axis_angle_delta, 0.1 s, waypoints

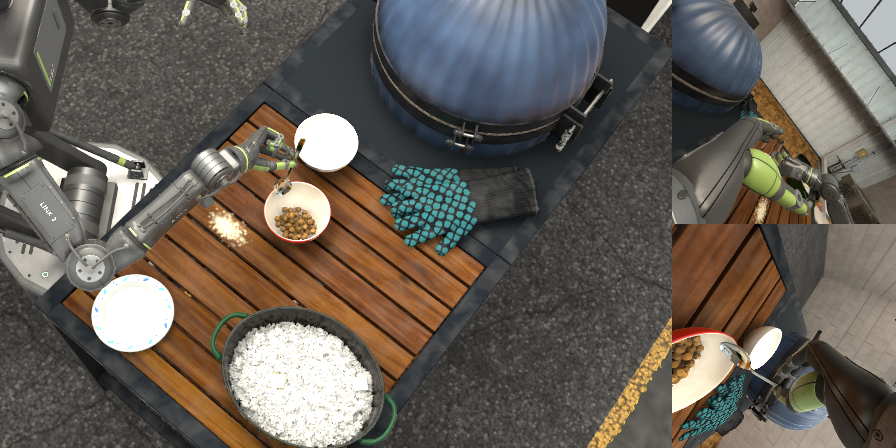R 592 -121 943, 91 7 -41, -22 92 -32, 0, tips 15 38 124, 23 51 125, 7 52 124, -10 43 56, -22 42 51. L 409 90 1114, 14 -99 -3, -99 -14 5, 96, tips 15 12 123, 21 -106 124, 4 -106 125, -13 -107 122, -28 -104 102. Camera 616 -983 2546, 5 41 -91, 99 6 8

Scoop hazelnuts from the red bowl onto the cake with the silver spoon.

right position: 2.1 -0.3 -0.1; rotation: 0.13 -0.99 0.06 13.2; thumb: 0.1 1.1 -0.4; index: -0.1 -0.4 -0.2; middle: 0.0 -0.4 -0.2; ring: 0.0 0.0 0.0; little: 0.1 -0.1 0.1
left position: 0.0 0.1 0.0
